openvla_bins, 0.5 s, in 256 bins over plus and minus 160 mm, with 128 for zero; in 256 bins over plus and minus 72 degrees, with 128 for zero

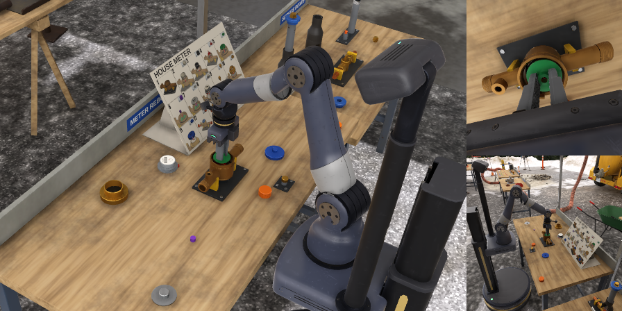R -35 -5 1886, -6 76 64, 49 -54 68, 16. Base. Camera 1314, 6 -76 -64

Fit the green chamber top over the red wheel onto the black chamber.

128 131 126 128 128 128 27 128 128 128
